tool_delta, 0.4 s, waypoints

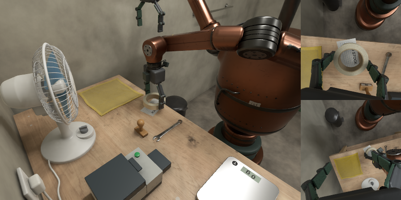R -6 230 884, 0 100 0, 66 0 -75, 138. L 16 517 680, 1 100 0, 52 -1 -85, 110. Camera 565, 0 60 80, 100 1 0

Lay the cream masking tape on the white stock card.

R500501500 L499492530501499500528
